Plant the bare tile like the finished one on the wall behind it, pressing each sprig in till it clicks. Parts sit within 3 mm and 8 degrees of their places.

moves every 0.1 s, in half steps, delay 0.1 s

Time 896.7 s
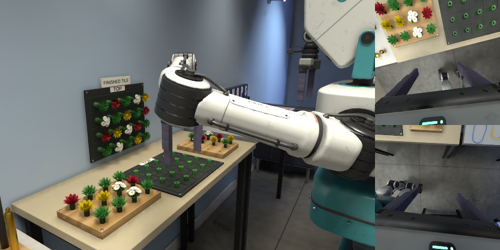C515 R632548553500600500561500579128e688493506 L498574440500600500560500580128e498518366

hold
B500500495
B500500482
B500500466
R503500500 L502500503 B500500451
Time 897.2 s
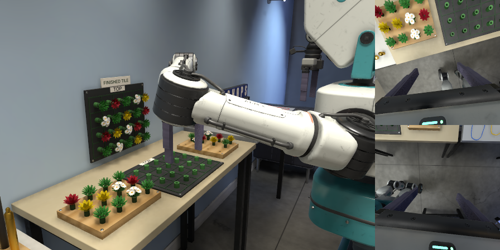C515 R637548553500600500564500577128e691493504 L499574444500600500563500577128e497518368

B500500440
R503500500 B500500434
R503500500 B500500434
B500500439
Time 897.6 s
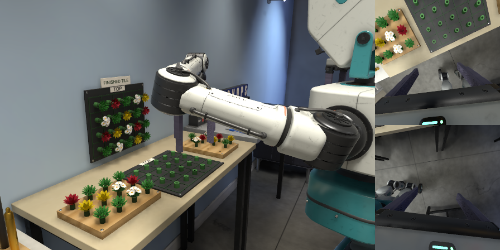C515 R661548548500600500575500566128e707493490 L507574463500600500575500566128e493518390

B500500448
B500500462
R497500501 B500500478
L498500499 B502500495
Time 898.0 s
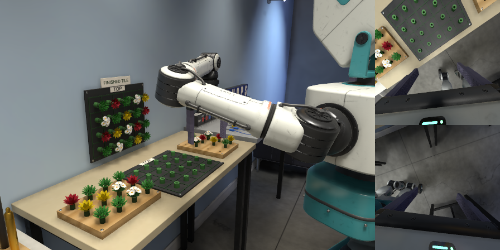C515 R683548540500600500584500553128e720494475 L518574480500600500584500554128e493518410

R496500500 L497500498 B510500508
B522500517
B534501525
R496502507 B544501532
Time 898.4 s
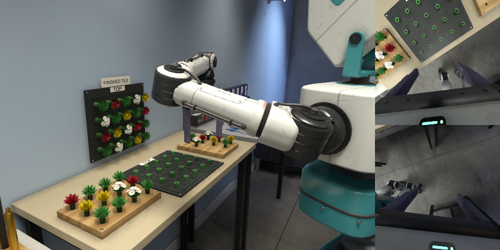C515 R677548546500600500583500555128e716493480 L513573483500600500583500555128e490518412

L497502500 B553502538
B559502542
B563503545
B565503547
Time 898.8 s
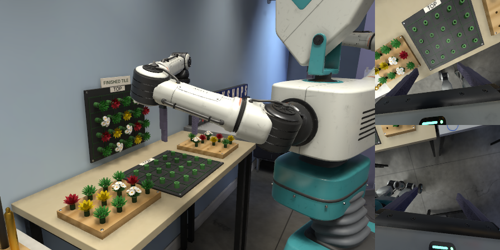C515 R650548568500600500577500563128e694493509 L494573488500600500577500564128e477518416

B564503546
B560502544
B554502540
B546502534
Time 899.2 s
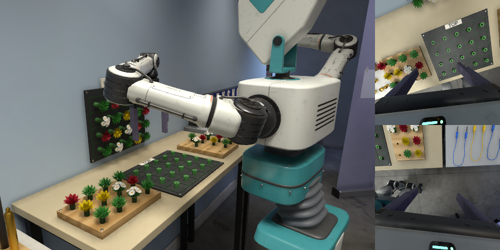C515 R606548596500600500566500575128e662493541 L464574493500600500566500575128e461518418

B537501527
B527500519
B515500511
R506500498 L504498502
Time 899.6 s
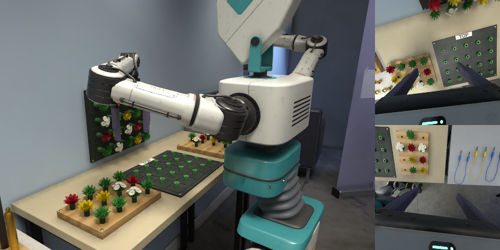C515 R584548606500600500561500579128e641493558 L450574493500600500561500579128e450518419

hold
hold
hold
hold
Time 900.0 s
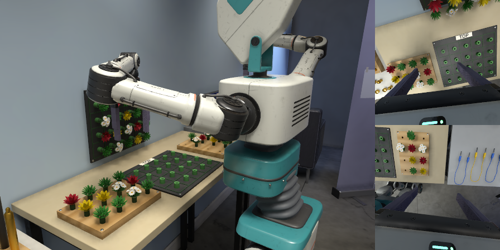C515 R583548607500600500561500580128e640493559 L449573493500600500560500580128e450518419

L499500498
hold
hold
R498500501
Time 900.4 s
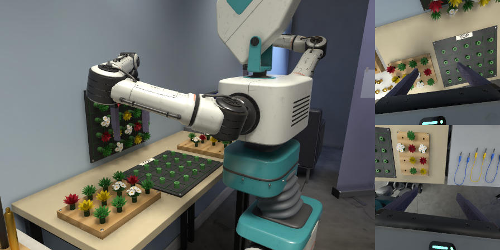C515 R583548607500600500561500580128e640493559 L449574493500600500560500580128e450518419

hold
R502500499
R504504499498502501500
R508512501497504502500
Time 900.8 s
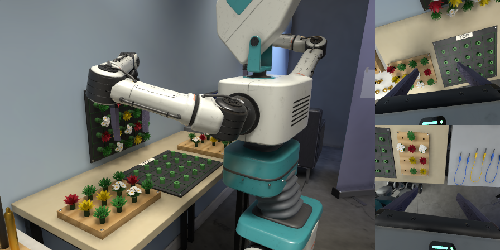C515 R583548607500600500561500579128e640493559 L449574493500600500560500580128e450518419

R513520500495508504500
R516530501494510505500e524536509
R517540500492512506500e528550514
R513550498489514508500e529558516
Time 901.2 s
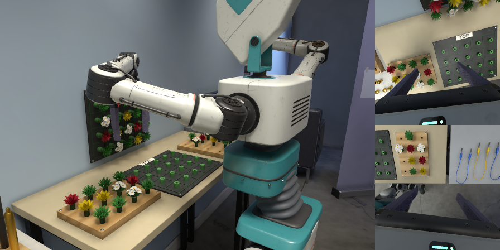C515 R586554607496600496565505575128e643498560 L449574493500600500560500580128e450518419

R507558492487514510500e526564518
R497564490486512508500e519574526
R484570485485510506500e511580529
R467572479484508505500e501580532
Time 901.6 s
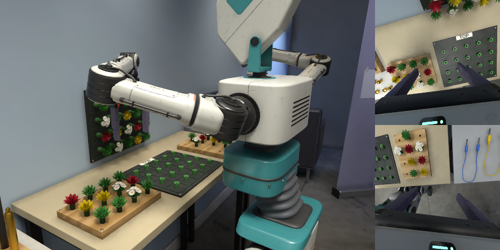C515 R586567605489598487572517567128e649512564 L449574493500600500560500580128e450518419

R451570474484504505500e489582536
R437566469485498504500e474584542
R425558466488494501500e459578545
R414546461493490500500e446568545
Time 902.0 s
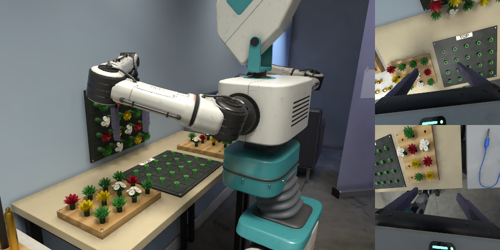C515 R575582599485596475572527564128e646530572 L449574493500600500560500580128e450518419

R407536459499488498500e435554543 Le500500500
R407524459503486498500e427538542
R402512458506484495500e418526541
R407504459511484494500e415510536
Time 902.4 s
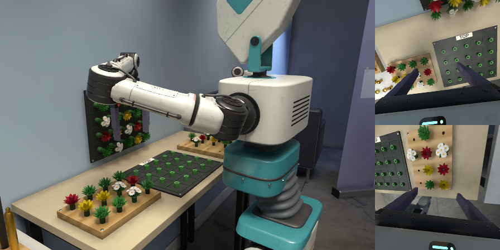C515 R555589590490596474566526570128e633542582 L449574493500600500560500580128e450518419

R420496462515484496500e419498528
R431488467518486497500e424490522
R439486471519488496500e428486516
R448484476519488496500e437478512
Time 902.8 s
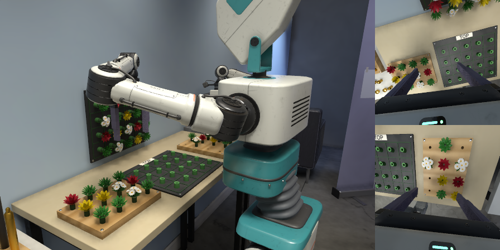C515 R538587583497599485558515580128e614543588 L449574493500600500560500580128e450518419

R457484482518490497500e449476508
R468486487514494499500e460478503 Le500502500
R474488489512496499500e471480501
R482492493507496500500
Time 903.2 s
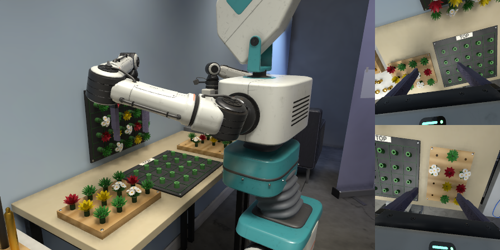C515 R529584579500600497554503584128e602538590 L449574493500600500560500580128e450518419

R492496496504498499500
hold
R500500500
hold
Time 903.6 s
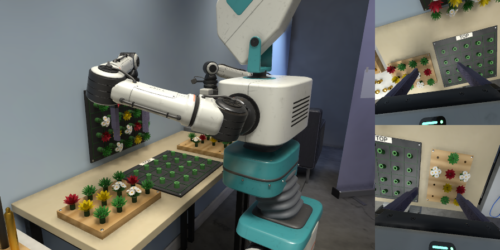C515 R528583578500600500552500585128e599536590 L449574493500600500560500580128e450518419

hold
R482502506500500500460 L488504484500498500460
R466506511500500500460 L476508468500496500460
R460510513500500500460 L470520460500494500460
R460514513 L470530460500494500500
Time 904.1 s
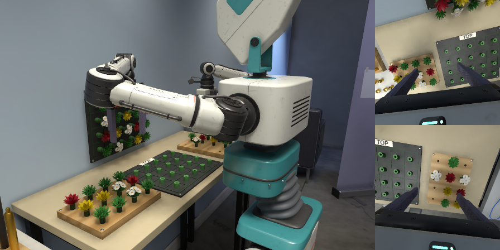C515 R523584579501600500552500585122e595537590 L445575489500600500559500581120e449519416

R464522512501500502460 L475540463500496500460
R467528509501498502463 L476548468500496500464e499516466
R472532509 L481556474500494500500
R476534508 L485560479500494500500
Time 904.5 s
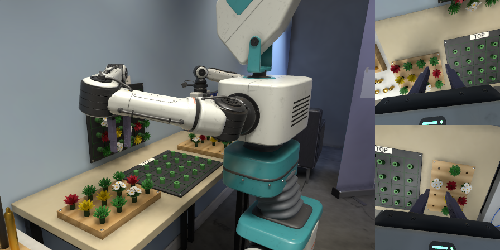C515 R515589582500600500552500585052e589538590 L440584481500600500556500583052e449524407

R483538508 L491564484500496500500
R490540503 L494560492498496501500
R496534501 L498544497
R498522501 L500526500500498500500
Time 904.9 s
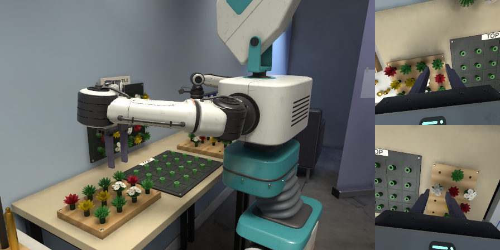C515 R512598583500600500552500586052e586541589 L438597478500600500553500585052e448529404

R501510502
L500502500
R500500500498500501500
hold
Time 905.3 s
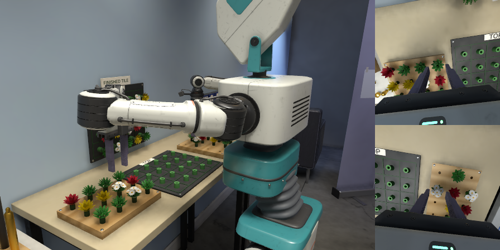C515 R512600583500600500552500586052e586543589 L438600478500600500552500585052e448531404

L500504500500500500497
L500520500
L500540500
L501546502500502500497
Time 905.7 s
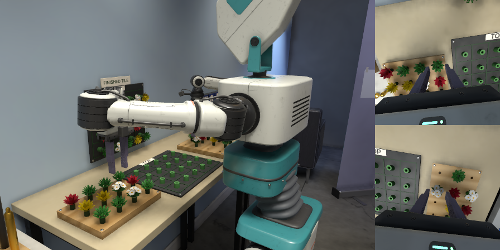C515 R512600583499600500552501585052e586543590 L438603478500600500552500585049e448531404

L500538500
L500524500500500500497
L500512500e500498500
L500512500500500500497
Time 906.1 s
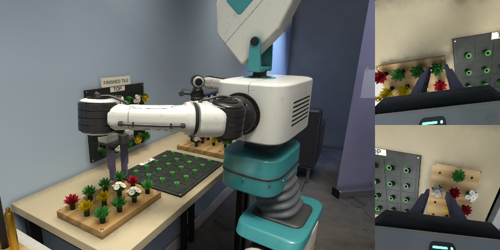C515 R512600583499600500552501585052e586543590 L438609479500600500553500585045e448535405

hold
R500500500 L500506500500500500497
hold
L500500500500500500497
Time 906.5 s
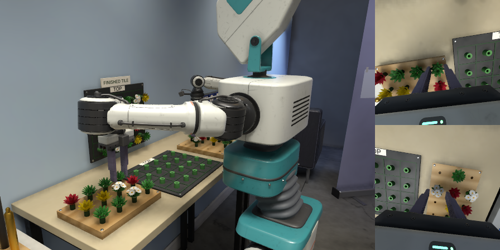C515 R512600583500600500552501586052e586543590 L438610479500600500553500585042e448534405

L499482498
L500462500500500500497
L500446500
L506444505500500500497
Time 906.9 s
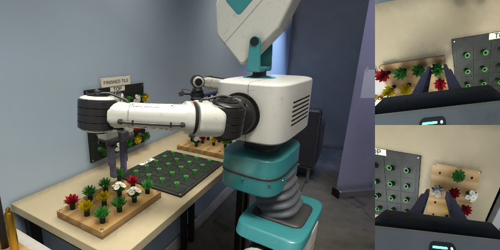C515 R512600583500600500552501586052e586543590 L438604479499600500553500585040e448533404

L525456531
L550472560499500498497e496480555
L563486578e497480577
L569492583500500500497
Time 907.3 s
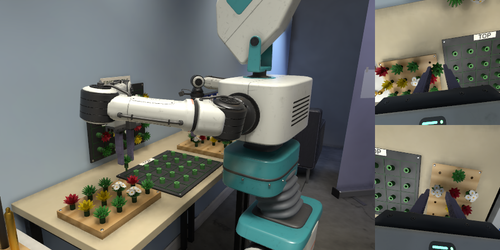C515 R512600583500600500552501586052e586543590 L444596485500600500553500585038e448529410

L569498583
L570500585502500499497
L570500585e517494590
L570500585e525492594
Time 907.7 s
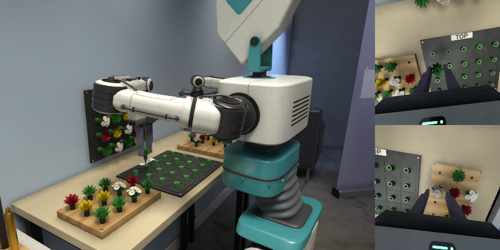C515 R512600583500600500552501586052e586543590 L461595506500600500553500585037e449527429

L570500585e531494592
L569500586501500502497
L569500586
L569502583502500499500
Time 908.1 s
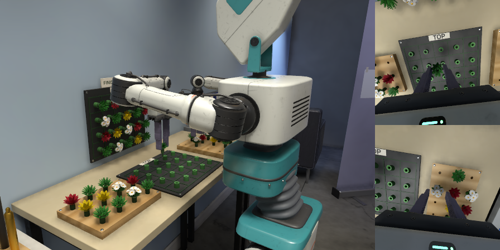C515 R512600583500600500552501586052e586543590 L476595525499600499553501585037e456526450

L561504572
L548508559
L528512534e524502529
L508514511
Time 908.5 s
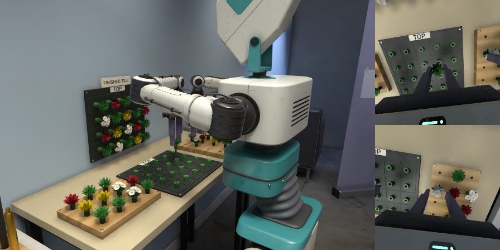C515 R512600583500600500552501586052e586543590 L487596538500600499553501585037e466528466

L498510501
hold
hold
L500500500500500500497
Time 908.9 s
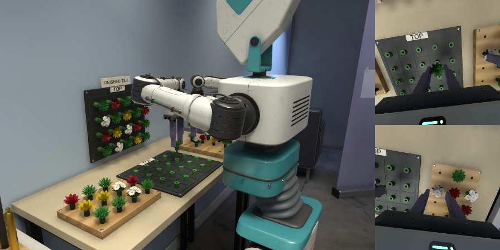C515 R512600583500600500552501586052e586543590 L489599539500600500553500585040e467528468

R500504500500500500497 L500502500
R500522500 L497516500
R502540499 L497532500500500500497
R500544497 L498538501
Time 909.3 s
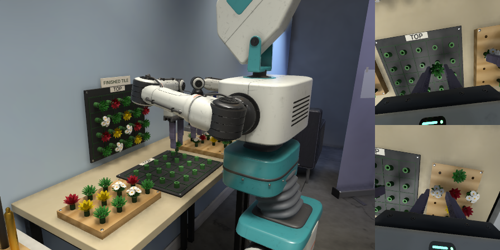C515 R512601583500600500552501585052e587543590 L488600539500600500553500585043e467529468

R499538498500502500497 L500534500500500500507
R500526500500502500497 L500532500
R500512500500500500497 L500532500500500500507
R500506500500500500497 L500520500
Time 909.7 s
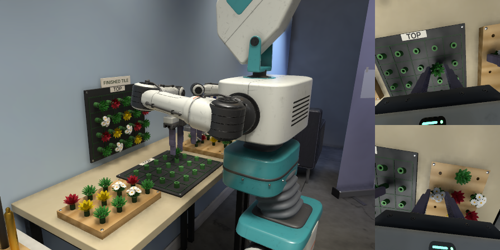C515 R512609583500600500553501585046e587547589 L488609539500600500553500585045e466533468

hold
R500506500500500500497 L498504501
L498498501
R500504500500500500497 L498496501
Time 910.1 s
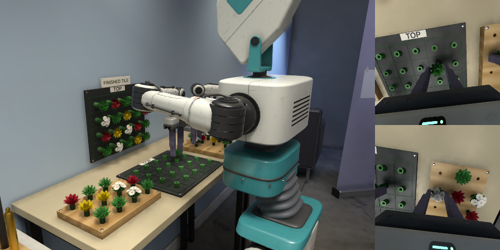C515 R512610583499600500553500585043e587547589 L488609539500600500553500585045e466534468

hold
R500504500499500498497
hold
R500504500500500500497
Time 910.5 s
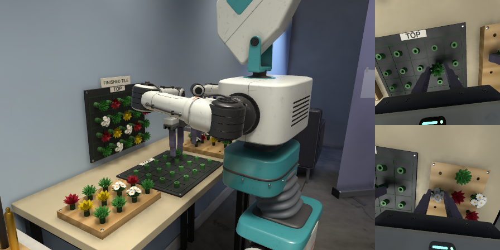C515 R512610583500600500553500585040e587547589 L488609539500600500553500585045e466534468

hold
R500504500500500500497 L498496501501500502510
L498496501501500502507
R500504500500500500497 L498496501500500500500
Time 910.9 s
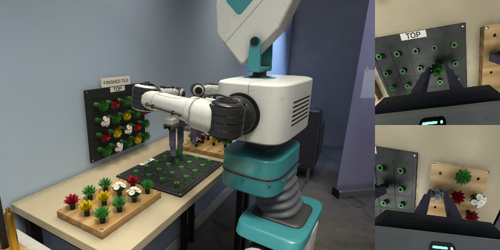C515 R512610583500600500553500585039e587547589 L488609539500600500553500585045e466534468

hold
R500500500500500500497 L502498499
R500482500e501484502 L502482499
R500462500 L500462497
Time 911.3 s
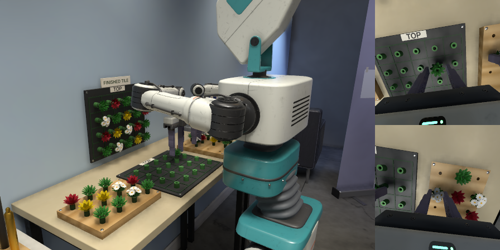C515 R512609583500600500553500585038e587547589 L488608539500600500553500585055e466533468

R500446500500500500497 L497450490e496470491
R498444491 L494452475e487466480
R490456463 L486466448
R482472431 L478484419
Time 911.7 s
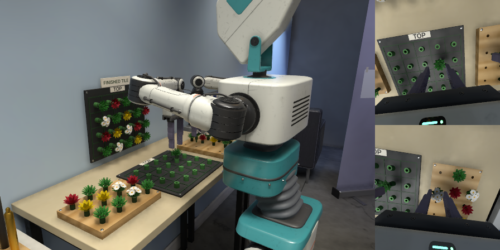C515 R512598581499600500553500585037e586542590 L487598536500600500553500585052e465528465

R476484413 L470496403
R473492410 L471500397
R475498412 L471500394e460494403
R477500412 L471500394e468492399
